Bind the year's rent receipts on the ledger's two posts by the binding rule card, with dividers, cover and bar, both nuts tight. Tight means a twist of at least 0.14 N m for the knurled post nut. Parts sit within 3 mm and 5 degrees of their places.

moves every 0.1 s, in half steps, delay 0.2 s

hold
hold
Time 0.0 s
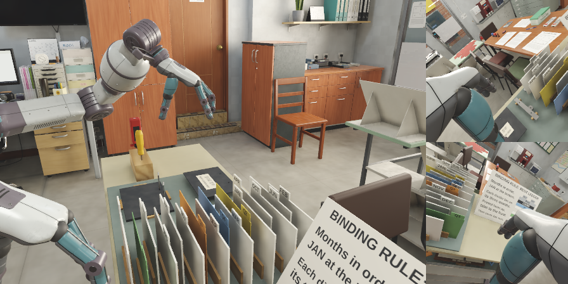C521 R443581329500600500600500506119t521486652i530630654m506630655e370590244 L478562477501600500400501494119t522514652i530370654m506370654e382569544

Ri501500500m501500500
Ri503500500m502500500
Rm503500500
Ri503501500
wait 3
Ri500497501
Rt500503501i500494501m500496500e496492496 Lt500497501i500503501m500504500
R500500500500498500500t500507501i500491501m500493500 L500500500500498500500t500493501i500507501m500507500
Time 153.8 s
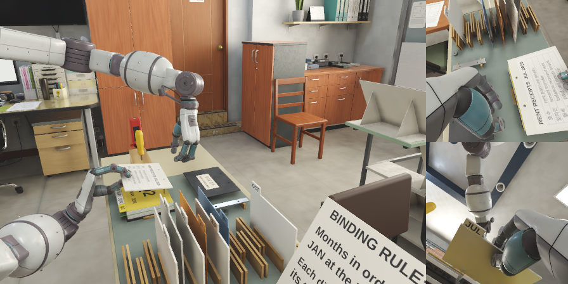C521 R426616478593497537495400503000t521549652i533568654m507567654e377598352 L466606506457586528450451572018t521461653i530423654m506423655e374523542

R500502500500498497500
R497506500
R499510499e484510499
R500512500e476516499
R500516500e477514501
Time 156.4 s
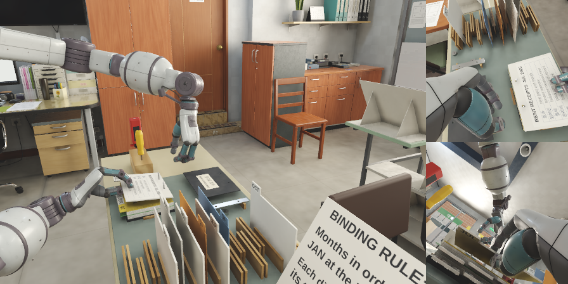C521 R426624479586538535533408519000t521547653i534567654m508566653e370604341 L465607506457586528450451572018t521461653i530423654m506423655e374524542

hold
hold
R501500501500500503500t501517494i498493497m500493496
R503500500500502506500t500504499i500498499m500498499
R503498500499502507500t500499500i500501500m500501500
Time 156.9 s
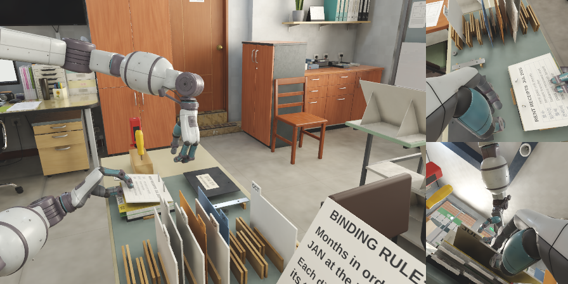C521 R426624479586538535533408519000t521547653i534567654m508565654e370604341 L466607506457586528450451572018t521461653i530423654m506423655e374523542

R503498500499502507500
R500498500500502506500t500500499i500501500m500501500
R500500500500502506500t500500499i500502500m500501500
R500500500500502506500t500498499i500504500m500504500
R500498500499502507500t500496500i500506500m500508500
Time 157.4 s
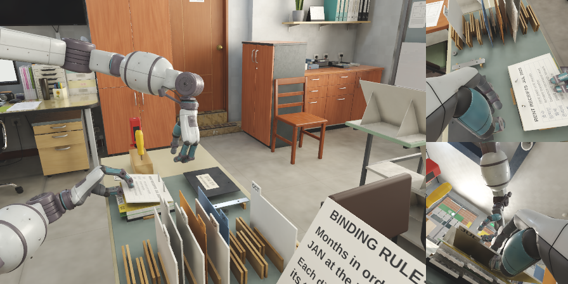C521 R426624478584542534538409519003t521544654i534568654m508567654e368604341 L465607506457586528450451572018t521461653i530423654m506423655e374523542

R497498500500502508500t500496500i500505501
Rt500497500m501504501
R490498496500500506500
R480498489499500507500
R467498486497502509500
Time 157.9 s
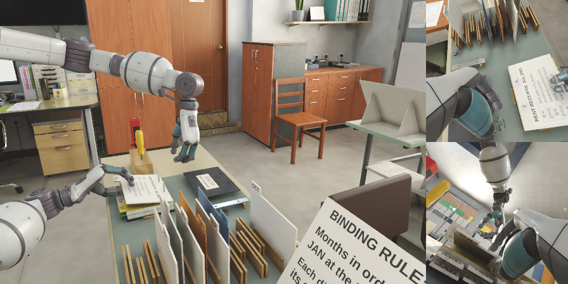C521 R426624479582547533544412518015t521539653i534575655m508575654e367605341 L466607506457586528450451572018t521461653i530423654m506423655e374523542

R458498483496502507500t500501500e484508482
R454496482496500510500t500502500
R460490479496500507500
R475460477499500501500
R492428473503500494500e509494470
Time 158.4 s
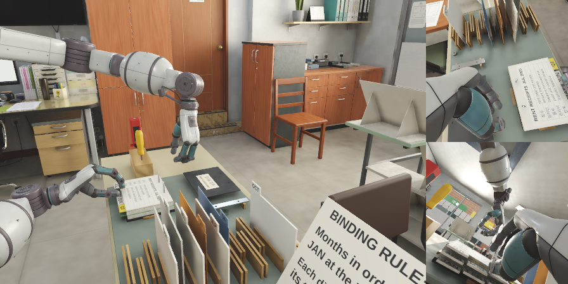C521 R417624475578554531550416520015t521539653i534575655m509575655e363607337 L465607506457586528450451572018t521461653i530423654m506423655e374524542

R511404467504500490500m500501500e526486466
R527400462504500490500e534482463
R544406453e538478456
R555412447501502501500e541474453
R566420441497502506500e543468447
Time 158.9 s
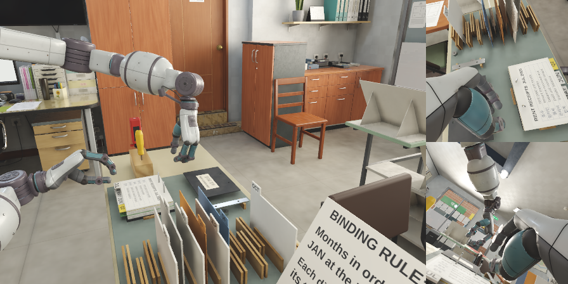C521 R416606467580551532547414519014t521540653i534575655m509575655e366605328 L465607506457586528450451572018t521461653i530423654m506423655e374524542

R570426437496500510500e545464443
R577432432495500514500e546460442
R579438429492502520500e550456443
R581446430490502526500e553448448
R580454435487500532500e558442455
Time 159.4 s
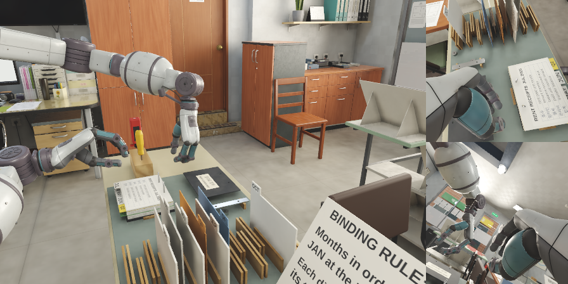C521 R432586452577556531552417521014t521541653i534575655m509576655e377597315 L465607506457586528450451572018t521461653i530423654m506423655e374523542

R571468444486500536500e557442465
R559482454484500537500e554446480
R550492464484502537500e551450490
R544498470484502537500e548454498
R539506476485502540500e544458505
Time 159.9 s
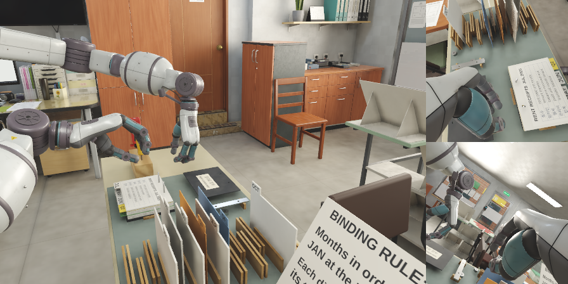C521 R450577436558578523572438529014t521541653i534575655m509576655e391583304 L465607506457586528450451572018t521461653i530423654m506423655e374524542

R535512480485500540500
R535512483484500537500
R532516483486500536500
R529518483487500534500
R529520483487500532500
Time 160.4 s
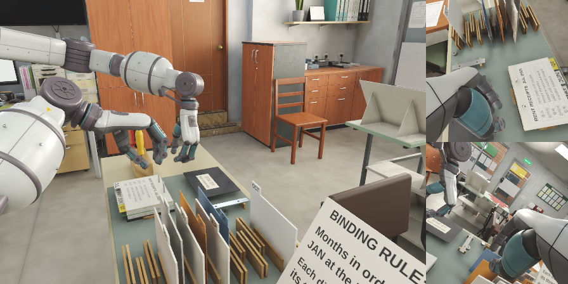C521 R459579430528595511588470536014t521541653i534575655m509576655e402573305 L466607506457586528450451572018t521461653i530423654m506423655e374523542

R526530486488500527500e520480513
R521542489491502522500e512490511
R511552494495502514500e497506503
R503554497
R499536499
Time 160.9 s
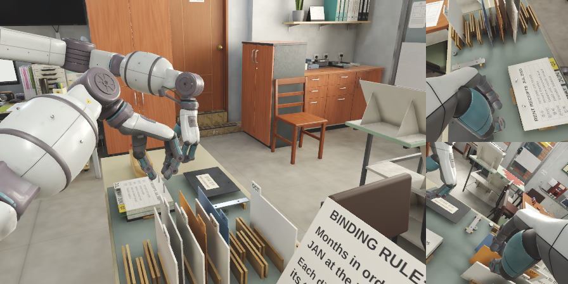C521 R465587425503600501593497537014t521541653i534575655m509576655e407568309 L466607506457586528450451572018t521461653i530423654m506423655e374523542

hold
hold
hold
R500520500
R501536499500498500500
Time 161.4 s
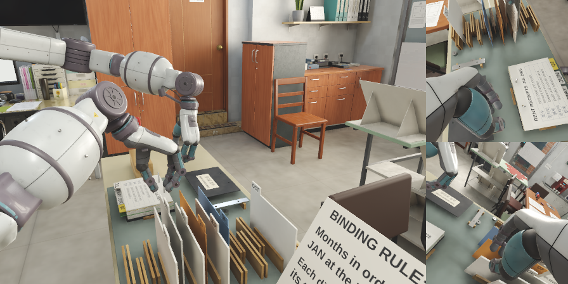C521 R465594425500600500593500537014t521541653i534575655m509576655e405570309 L466606506457586528450451572018t521461653i530423654m506423655e374523542

R501548499
R501544499
R500544500
R497540500
R497526500
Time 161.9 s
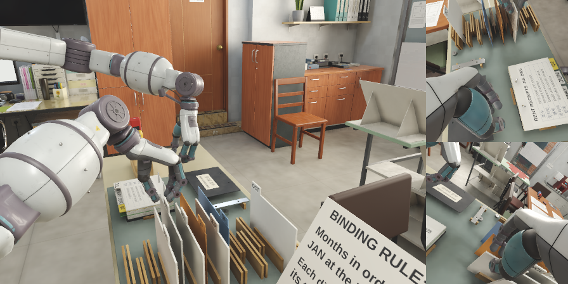C521 R465602425500600500593500538014t521541653i534575655m509576655e403573309 L466607506457586528450451572018t521461653i530423654m506423655e374524542

hold
hold
R500500500
Rt500501500i500498500m500498500
Rt500504500i500494500m500495500
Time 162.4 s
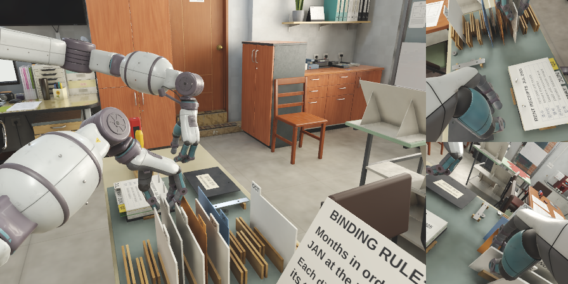C521 R465608425500600500593500538014t521541653i534575655m509576655e401575308 L466607506457586528450451572018t521461653i530423654m506423655e374523542

Rm500495500
Rt500504500i500494500m500495500
Rt500504500i500494500m500495500
Rt500504500m500495500
Rt500500499i499498499m500499500
Rt501509496i498495497m500497497
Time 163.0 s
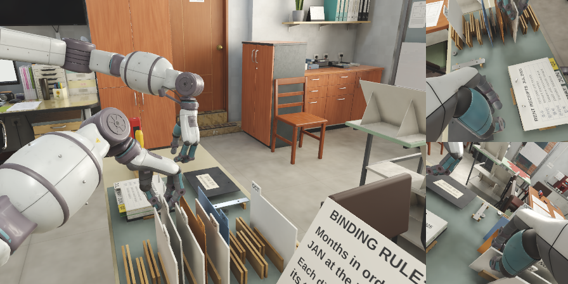C521 R465608425500600500593500538003t522545653i534568655m509569655e401575308 L466607506457586528450451572018t521461653i530423654m506423655e374524542

Rt502520492i497490495m499493495
Rt503526490i497487495m499490494
hold
Rt503523491i497487495m499490495
R501500501
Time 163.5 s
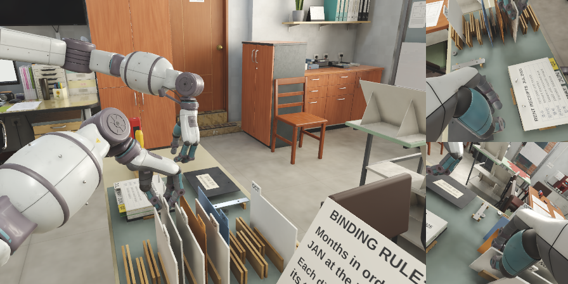C521 R465608425500600500593500538000t521547652i533566654m509567653e400575308 L466607506457586528450451572018t521461653i530423654m506423655e374524542

Re504494498
hold
hold
R500498500
R500486500
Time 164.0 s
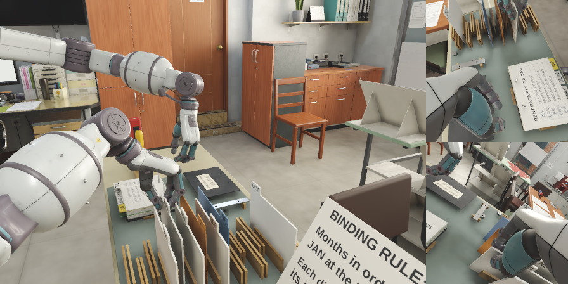C521 R465608425500600500593500538000t521548652i533566655m509567653e401575308 L466607506457586528450451572018t521461653i530423654m506423655e374523542

R500472500
R500456500
R499444501
R496432507
R495422514e530470517
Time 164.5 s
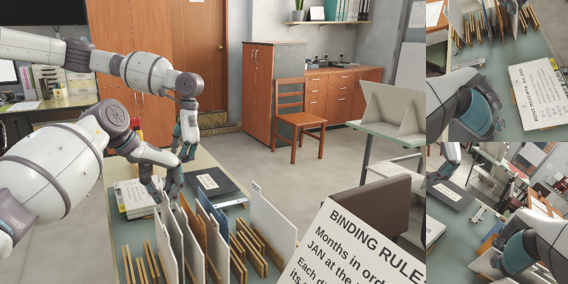C521 R465602425500600500593500538000t521548652i533566655m509567653e402573308 L466607506457586528450451572018t521461653i530423654m506423655e374523542

R491414524e536464528
R487406534e540462540
R485400543e540460551
R482398546e540458556
R479400549501500496500e540452554
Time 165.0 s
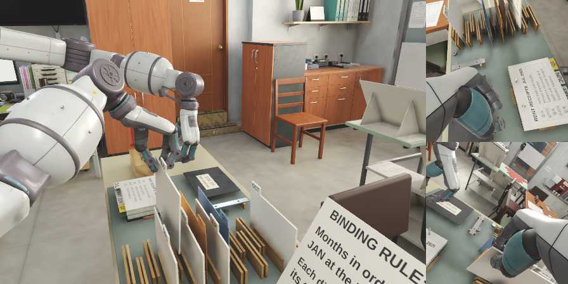C521 R463580431500600500593500538000t521548652i533566655m509567654e410566314 L466607506457586528450451571018t521461653i530423654m506423655e374523542

R474410549503500491500e545434536
R466440545506500481500e530452517
R459474541512500470500e506490505
R453508536513500466500e484528499
R454518531514500464500e479536497
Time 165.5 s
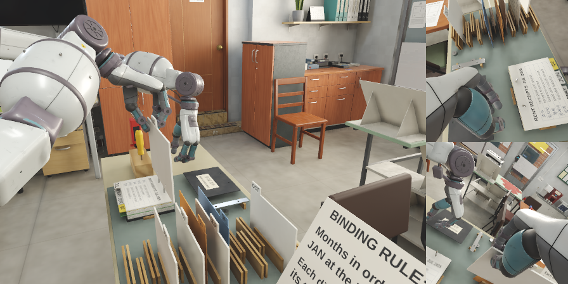C521 R456559443510599504592490538000t521548652i533566655m509567654e419553324 L466607506457586528450451572018t521461653i530423654m506423655e374523542

R454524531516500463500e476538494
R456530530516500463500
R456532530514498464500
R457532531513498463500
R456538536513500463500
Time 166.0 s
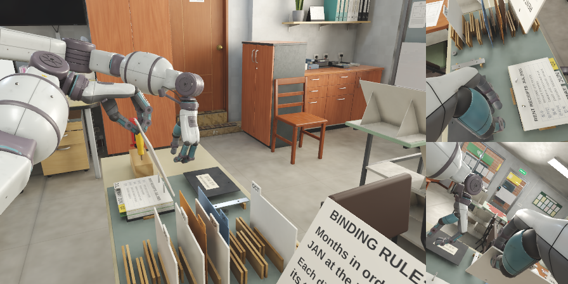C521 R446564451541590516584456533000t521548652i533566655m509567654e414562324 L465607506457586528450451572018t521461653i530423654m506423655e374524542

R456542538516500463500e457560517
R456546541516500463500e453562519
R456552541513498463500e456554521
R456556547513498463500e462546530
R458562551514498464500e463542537
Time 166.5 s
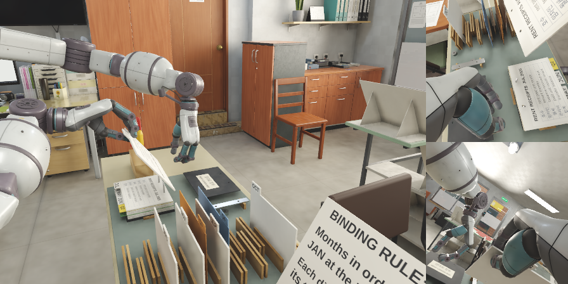C521 R437573461567570527565428526000t521548652i533566655m509567654e405575327 L465607506457586528450451572018t521461653i530423654m506423655e374524542

R458566554514500464500e465540547
R461566557514500464500e467534554
R462568555513498466500e468528558
R468564552511498467500e470524559
R471560549509498470500e473518562
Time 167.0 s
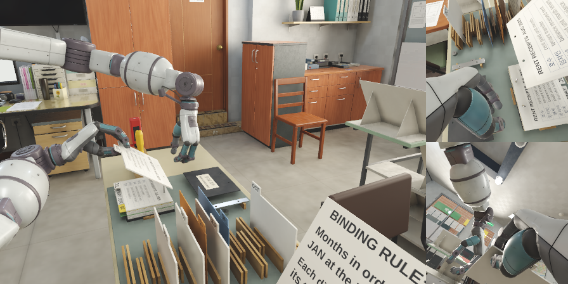C521 R427588475584542534539409515000t521548652i533566655m509567654e395586337 L465607506457586528450451572018t521461653i530423654m506423655e374524542

R475556548507498471500e470518562
R479552543506498473500e455528554
R483550542503500476500e438540546
R486550539502500477500e434540545
R487546537502498477500e441528549
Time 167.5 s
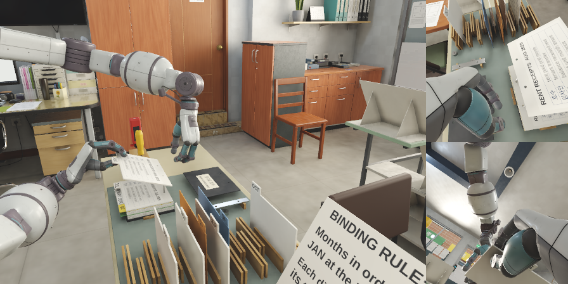C521 R421602487592516537514401508000t521548652i533567655m509566653e386592353 L466607506457586528450451572018t521461653i530423654m506423655e374523542

R490542534502498477500e448520550
R490538532501498482500e454516547
R494524519501498490500e470510529
hold
R501498499
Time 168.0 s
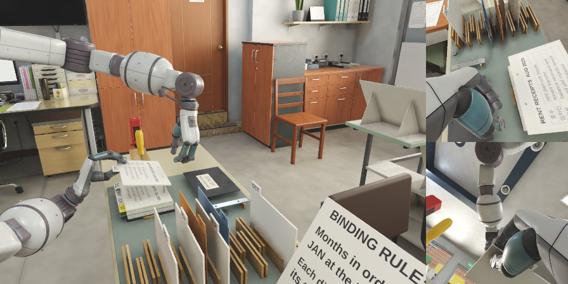C521 R418612496593498537495400506000t522548652i533567655m509566653e371599366 L465607506457586528450451572018t521461653i530423654m506423655e374524542

hold
hold
R500500500499500499500
R500508500500500497500t502522492i498485494m499491496
R500524500504500493500e474510517
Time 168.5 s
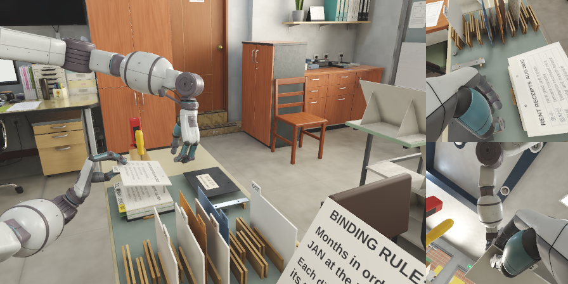C521 R418612496593497538495400505000t522548652i533567655m509566653e370600367 L466607506457586528450451572018t521461653i530423654m506423655e374523542

R499526501505498491500e467512521
R497518500
hold
R501500499
hold
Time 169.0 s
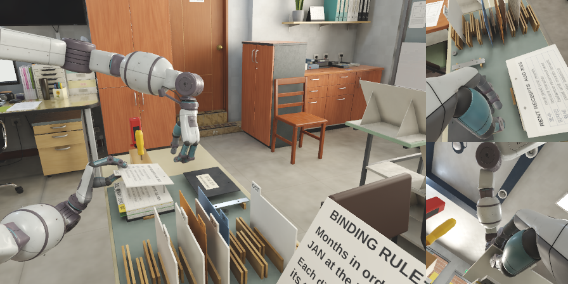C521 R418616496592492538490401503000t522548652i535566655m510567654e365601370 L466607506457586528450451572018t521461653i530423654m506423655e374524542

hold
R500500500503502500500
R500500500507504501500e475508515
R499500501509506503500
R499502501509506503500e470508518
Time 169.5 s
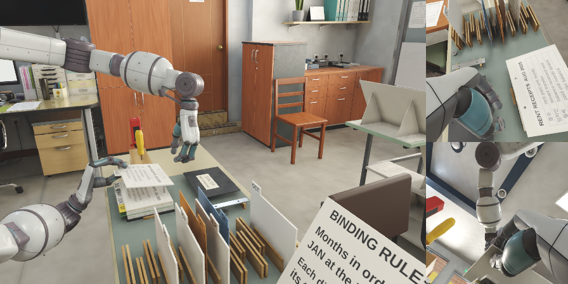C521 R418616496592492537491400502000t522548652i535566655m510567654e365601370 L466607506457586528450451572018t521461653i530423654m506423655e374523542

hold
hold
hold
hold
R500504500
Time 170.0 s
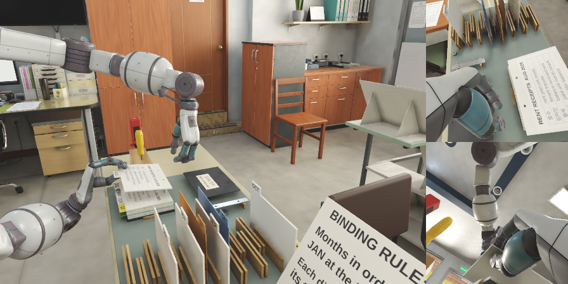C521 R418616496594492534492400497000t522548652i535566655m510567654e359603373 L465607506457586528450451572018t521461653i530423654m506423655e374524542

R497508500
R497514500
R500516500
hold
hold
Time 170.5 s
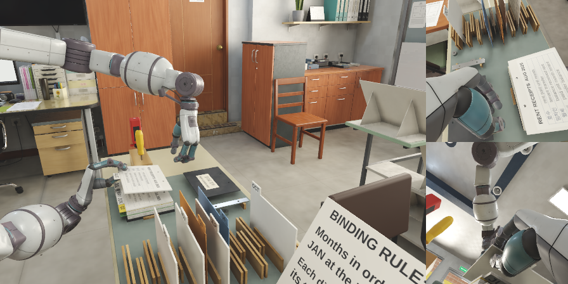C521 R418619496594491534492400497000t522548652i535566655m510567654e359603374 L465607506457586528450451572018t521461653i530423654m506423655e374524542

hold
R500506500497500506500
R501510501496500510500
R500510500494500516500
R500508500491500522500
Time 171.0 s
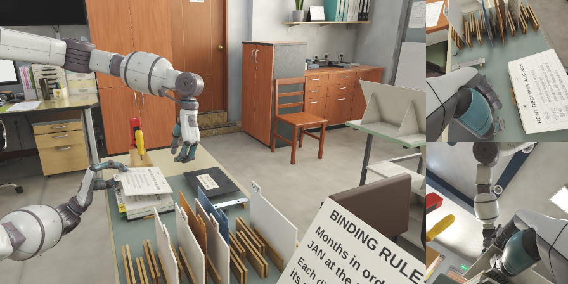C521 R418620496594494534495400498000t522548652i535566655m510567654e358603375 L466607506457586528450451572018t521461653i530423654m506423655e374524542

R501508499488500527500
R503504500486500530500
R503502500484500532500
R503502500486500533500
R503500500488500527500
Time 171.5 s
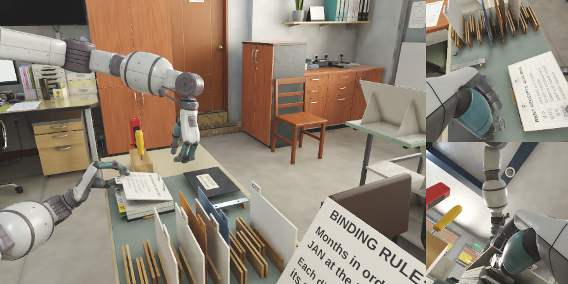C521 R419623496592519533517402507000t522548652i535566655m510567654e356606367 L466607506457586528450451572018t521461653i530423654m506423655e374524542

R503502500491500522500
hold
hold
hold
R501500499499498504500t501512496i498493497m499496498
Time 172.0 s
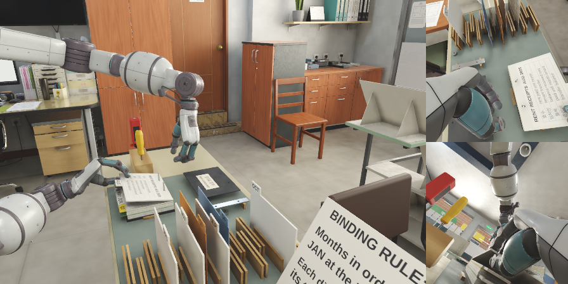C521 R419624496587538531535407514000t522547653i535566655m509566654e352609362 L465607506457586528450451572018t521461653i530423654m506423655e374524542

R501500499497498506500t500501500i500499500m500499500
R501498499497498506500t500499500i500501500m500501500
R501498501497500506500i500501500
R501498501499500507500t500501499i500501500m500502500
R500498500499498507500t500500499i500502500m500502500
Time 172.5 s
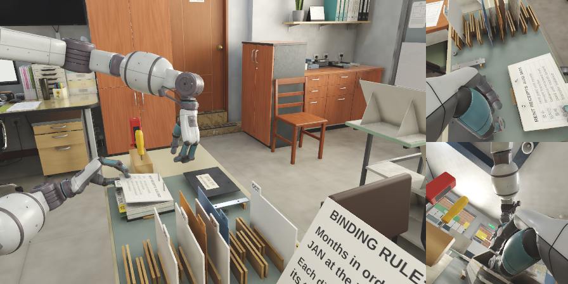C521 R419624496585541532538409516003t522544654i535567655m509566654e352609360 L465607506457586528450451572018t521461653i530423654m506423655e374524542

R499498499499498507500t500497499i500506500m500505500e508498491
R499498499499498507500t499495499i500510499m500507500e517494494
Rt499494500i499507500e521492495
R499498499497500506500i499503500e517496494
R484500494497500509500e502502489
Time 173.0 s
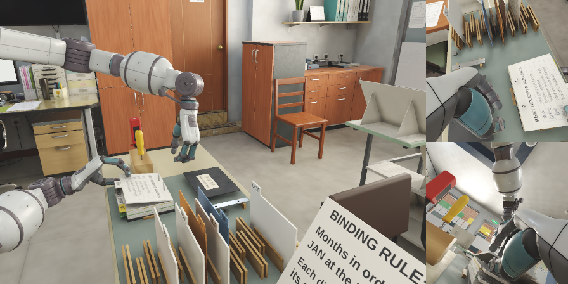C521 R419624496582546533543411517013t522540653i535574654m509573654e353609359 L466607506457586528450451572018t521461653i530423654m506423655e374523542

R470500488497500509500t499498501
R461498483496500507500
R458498483496500507500
R458492480497500509500
R461482480
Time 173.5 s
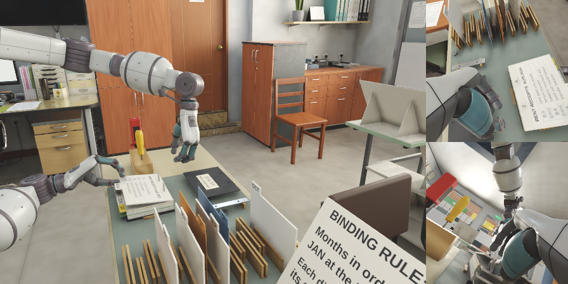C521 R412624493579552532548415520016t521538653i534575655m509575654e352610356 L465607506457586528450451572018t521461653i530423654m506423655e374523542

R479452475501500499500t500502500
R502420472503500491500t501503500e516498471
R525408461504500490500t501504500e534492463
R540414448503500491500e538490453
R554428436t500501500e537490442
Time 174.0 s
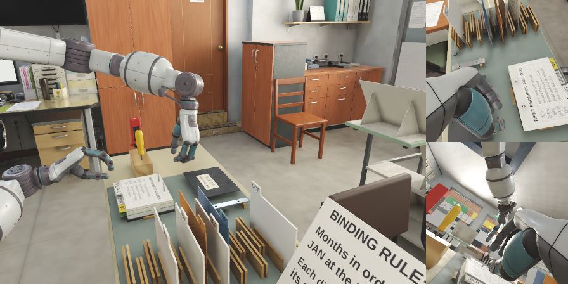C521 R407612487579552532548415520016t521539653i534575655m509575654e349612349 L465607506457586528450451572018t521461653i530423654m506423655e374523542

R562440427e539488435
R571450421499502501500e538486429
R570456418499502504500e537482428
R572460417499500504500e538478426
R572462417497500506500e521482427
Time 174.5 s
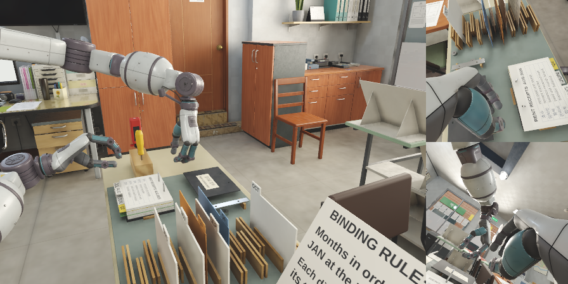C521 R422595469580551532547414520014t522541653i534575655m509575654e359609334 L465607506457586528450451572018t521461653i530423654m506423655e374524542

R573466415497502506500
R572466417497502506500
R573470415496500507500e534466425
R575470414497500509500e541460423
R577472414496502510500e542454425
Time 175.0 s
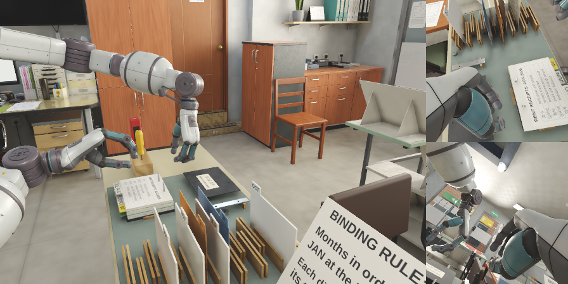C521 R440586448577556531552417521014t522541653i534575655m509575654e365604315 L465607506457586528450451572018t521461653i530423654m506423655e374523542

R576474415496502513500e540450428
R577472416495500514500e541444429
R577478414492500517500e543438428
R579480415492500520500e545432430
R580480416491500522500e548424433
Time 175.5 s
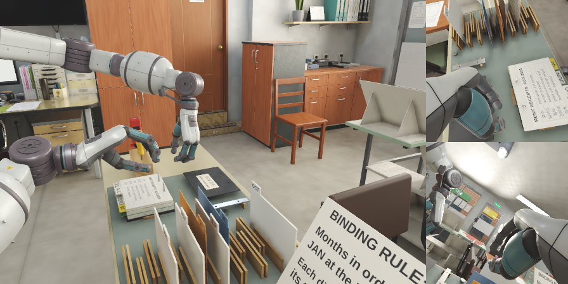C521 R460579426570565529560424524014t522541653i534575655m509575654e376591296 L466607506457586528450451572018t521461653i530423654m506423655e374523542

R583486416488502527500e551414439
R583492419487502532500e553410446
R581496428486500536500
R573506436486500539500
R566508444486500539500
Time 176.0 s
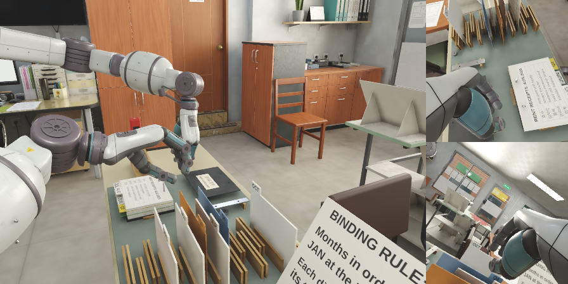C521 R480576405554581521575442531014t521541653i534575655m509575654e388571280 L466606506457586528450451571018t521461653i530423654m506423655e374523542

R560508452484500537500
R556512457486500536500
R554514460486502536500e544442511
R549518461487502534500e542450517
R547520464488500530500e538460521
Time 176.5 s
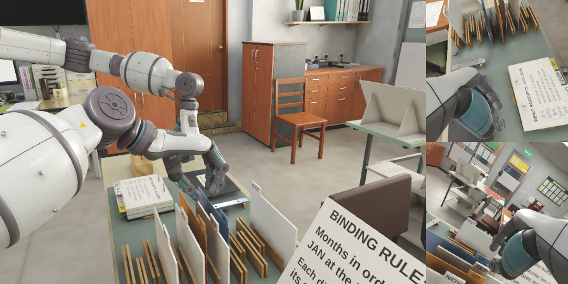C521 R495580391524596510589474536014t521541653i534575655m509575654e401553276 L466607506457586528450451572018t521461653i530423654m506423655e374523542

R538534470490500526500
R533540476492500520500
R518548487495500512500
R505552494
R499536499
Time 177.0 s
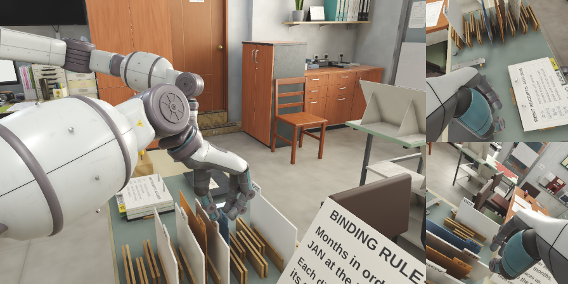C521 R504588384501600501593499538014t521541653i534575655m509575654e409545281 L466607506457586528450451572018t521461653i530423654m506423655e374524542

R500512500
R500498500
hold
hold
hold
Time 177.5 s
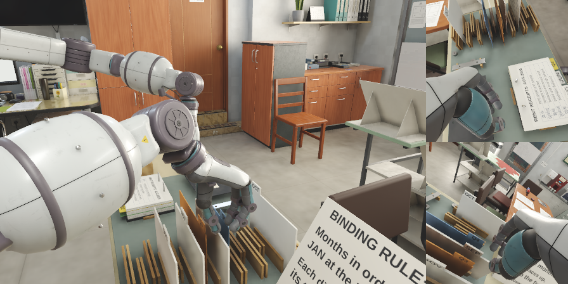C521 R504594383501600500593499538014t521541653i534575655m509575654e408547283 L465607506457586528450451572018t521461653i530423654m506423655e374523542

R497518500
R496536499
R494548500
R499544499e494512503
R500544500
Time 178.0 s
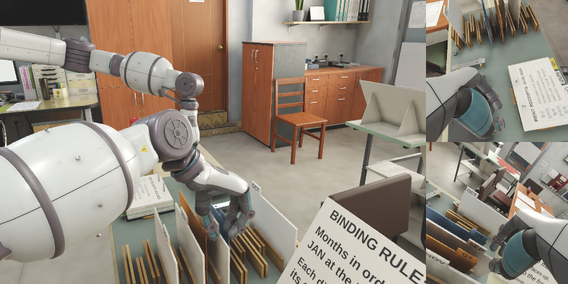C521 R503599383501600500593500538014t521541653i534575655m509575654e407549283 L465607506457586528450451572018t521461653i530423654m506423655e374524542

R500540500
R499528501
R500508500500500500500
hold
hold
